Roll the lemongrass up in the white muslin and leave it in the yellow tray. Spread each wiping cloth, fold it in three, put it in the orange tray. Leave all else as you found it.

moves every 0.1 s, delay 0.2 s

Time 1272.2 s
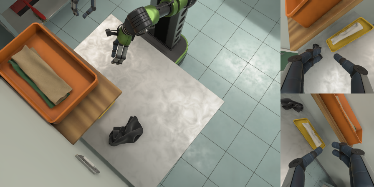C573 R435737419460555427425434491024t500479645i512520646m488520647e480729529 L472745365462578450469541586033t500526645i512475647m488476647e551729438

R527521521494503484500 L510527495517486499500
R527520521494503484500 L509528495517486499500
R527520522494503484500 L509529495517486499500
R527520522495502484500 L508529494517486498500
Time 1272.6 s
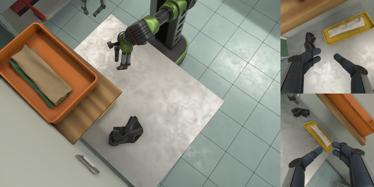C573 R444745426468558425414449498024t500479645i512520646m488520647e486726541 L476755364471588462455523586033t500526645i512475647m488476647e550729435

R527520522495502484500 L507530493516486498500
R527519521495503484500 L506531492514485497500
R528519522494503484500 L505533491513484496500
R528518522494503484500 L503533490512484495500
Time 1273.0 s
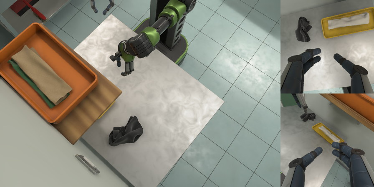C573 R454752433476558422406467504024t500479645i512520646m488520647e494722551 L478766361479595475441508580033t500526645i512475647m488476647e548728431

R528518522494503484500 L502533490511484495500
R528518522494503484500 L500533488510484495500
R527517522495503484500 L500532488510484495500
R523513518496502487500 L499526490508487496500
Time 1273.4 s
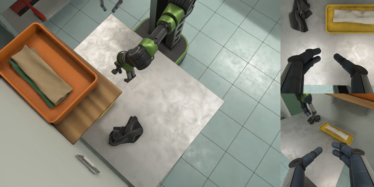C573 R464758440484556419401486509024t500479645i512520646m488520647e500716560 L479778358489598486427502568033t500526645i512475647m488476647e545727426

R517509514497501490500 L500518493506491498500
R510505508 L500510497503495499500
hold
hold
